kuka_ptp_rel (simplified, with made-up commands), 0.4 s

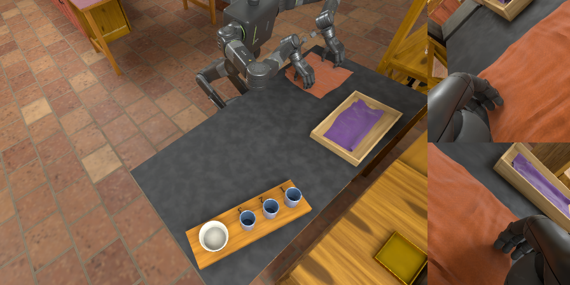R joints 99 30 -93 130 -129 97 -77, 427 -64 15, 4 0 -100, 100 -9 4, 66, tips 14 0 124, 21 79 125, 4 81 125, -13 78 122, -27 80 109. L joints 100 55 -95 130 52 -70 69, 461 156 15, 4 -1 -100, -97 22 -4, 66, tips 14 -1 124, 21 -81 125, 4 -82 125, -13 -79 122, -28 -81 109. Torso joints 196. Base. Camera 798 -1044 892, -45 37 -81, 74 67 -10

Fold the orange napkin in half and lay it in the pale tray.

R: PTP_REL {A1 -0.04, A2 0.27, A3 -0.16, A4 -0.96, A5 -0.52, A6 -0.87, A7 -0.94}
R: GRIP(46.4)
R: SET_thumb({thumb_x 0.0, thumb_y -5.5, thumb_z -0.5})
R: SET_index({index_x 0.0, index_y -5.2, index_z 0.0})
R: SET_middle({middle_x 0.0, middle_y -6.6, middle_z 0.0})
R: SET_ring({ring_x 0.0, ring_y -5.4, ring_z 0.0})
R: SET_little({little_x 0.0, little_y -5.0, little_z 0.0})
L: PTP_REL {A1 -0.10, A2 -0.66, A3 0.12, A4 -1.31, A5 0.22, A6 0.39, A7 -0.56}
L: GRIP(45.6)
L: SET_thumb({thumb_x 0.5, thumb_y 1.4, thumb_z 0.0})
L: SET_index({index_x 0.0, index_y 5.6, index_z 0.0})
L: SET_middle({middle_x 0.0, middle_y 5.6, middle_z 0.0})
L: SET_ring({ring_x 0.0, ring_y 5.3, ring_z 0.1})
L: SET_little({little_x 0.9, little_y 5.4, little_z 0.0})
